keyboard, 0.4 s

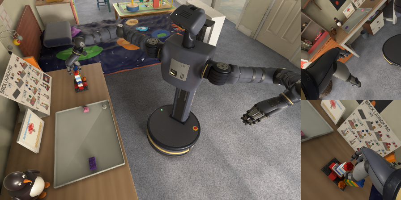R -540 760 959, 0 100 0, -79 0 -61, 29, tips 15 16 124, 16 76 126, 6 44 67, -10 41 58, -22 40 53. L 505 618 458, 0 100 0, 99 0 16, 96, tips 15 12 123, 21 -106 124, 4 -106 125, -13 -107 122, -28 -104 102. Base. Camera 902, 1 74 67, 100 -2 0

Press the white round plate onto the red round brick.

R> r26 thumb 0 1 0 middle 0 -1 5 ring 0 1 4 little 0 -1 5
